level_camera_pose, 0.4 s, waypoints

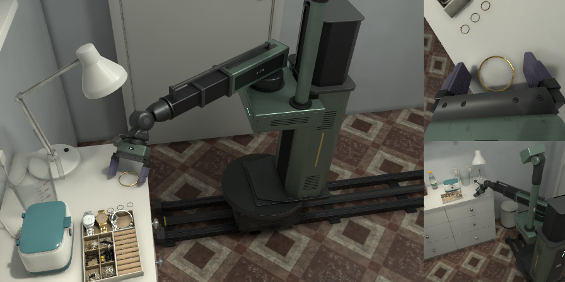R -261 992 963, -23 67 -71, -95 0 30, 94. Base. Camera 1016, 1 66 75, 100 -1 0
R435748491477567429405500530094 B500500500

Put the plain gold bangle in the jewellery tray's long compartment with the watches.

R435748491477567429405500530065
